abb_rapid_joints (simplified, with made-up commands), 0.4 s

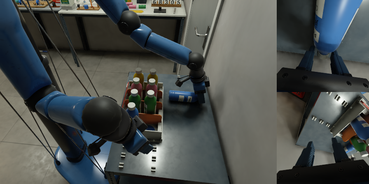R joints 29 -4 124 26 -109 -60, 417 -300 1054, 32 29 -90, -67 75 0, 46. L joints -16 36 39 -6 -56 17, 675 63 895, 34 -1 -94, 3 100 0, 43. Torso joints 829. Base. Camera 442 -555 1517, -9 71 -70, 99 12 -2
T_ROB_R: MoveAbsJ [29.3,-4.2,124.2,25.6,-109.5,-60.1], v10, fine, tool0;
T_ROB_R: g_MoveTo 46.5;
T_ROB_L: MoveAbsJ [-16.1,36.2,38.9,-5.8,-56.1,17.1], v10, fine, tool0;
T_ROB_L: g_MoveTo 42.7;
Set_torso [829.0];
Set_base [0.0,0.0,0.0];

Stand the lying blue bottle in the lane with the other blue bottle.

T_ROB_R: MoveAbsJ [29.3,-4.2,124.2,25.7,-109.4,-60.2], v10, fine, tool0;
T_ROB_L: MoveAbsJ [-16.1,36.7,37.3,-6.0,-54.7,17.3], v20, fine, tool0;
T_ROB_L: g_MoveTo 36.6;
